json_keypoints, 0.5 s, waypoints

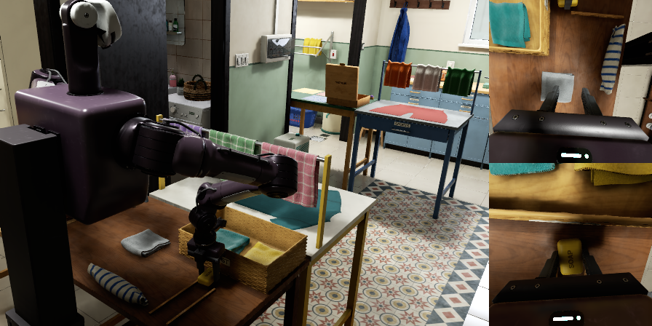R 363 -103 34, 14 0 -99, 17 -99 2, 45. L 327 179 212, 0 -19 -98, -100 -1 0, 44. Base. Camera -510 -892 839, 75 57 -34, 61 -79 3
{"right": {"points": [346.7, -103.5, 153.1, 357.9, -71.6, 33.5, 368.6, -135.3, 35.0]}, "left": {"points": [327.2, 202.7, 329.8, 295.3, 179.0, 212.1, 359.1, 179.5, 212.1]}, "base": [0.0, 0.0, 0.000]}

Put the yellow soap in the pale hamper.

{"right": {"points": [350.5, -112.8, 266.5, 362.4, -82.4, 147.0, 373.0, -143.4, 148.6]}, "left": {"points": [327.1, 202.7, 329.9, 295.2, 179.0, 212.2, 359.1, 179.5, 212.1]}}
